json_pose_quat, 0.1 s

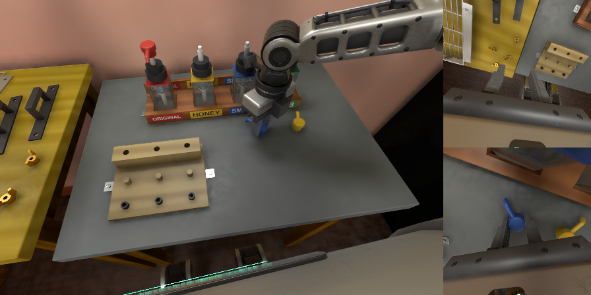R 410 -175 818, 0 0 -100, 47 -88 0, 27. L 350 300 1072, 0 0 -100, 3 -100 0, 45. Base. Head -11 56. Camera 110 -14 1211, 55 -11 -83, -20 -98 0
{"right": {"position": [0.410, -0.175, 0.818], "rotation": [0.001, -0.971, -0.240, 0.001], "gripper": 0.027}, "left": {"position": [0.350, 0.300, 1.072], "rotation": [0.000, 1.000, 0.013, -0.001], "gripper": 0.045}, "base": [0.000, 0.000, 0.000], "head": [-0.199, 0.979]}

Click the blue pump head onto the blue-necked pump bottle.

{"right": {"position": [0.410, -0.175, 0.850], "rotation": [0.001, -0.971, -0.240, 0.000], "gripper": 0.000}}
